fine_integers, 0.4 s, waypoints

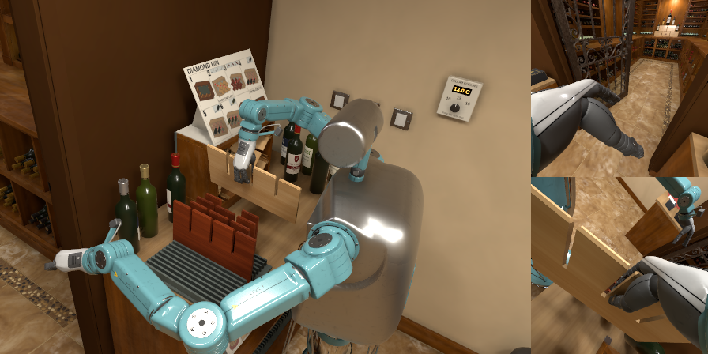R 398 -116 345, -5 -35 -94, 12 93 -35, 4, tips 16 37 124, 21 56 126, 5 56 125. L 669 360 255, 41 -52 -75, -80 -60 -3, 96, tips 16 9 124, 21 -100 126, 4 -103 126. Base. Camera -20 944 1053, 27 -81 -52, -92 -37 10
39839,-11553,34500,-2013,-30630,5530,369,1550,3727,12430,2063,5577,12551,465,5615,12460,66875,36028,25470,23974,-12227,9298,9552,1558,890,12370,2073,-10005,12603,441,-10317,12578,0,0,0

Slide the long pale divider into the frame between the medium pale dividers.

38930,-23415,24683,4163,-31217,5290,0,1750,5727,11630,2014,4237,11977,481,5035,12200,66895,36045,25451,23981,-12228,9294,9600,1535,974,12432,2080,-10183,12544,447,-10298,12580,5,0,4
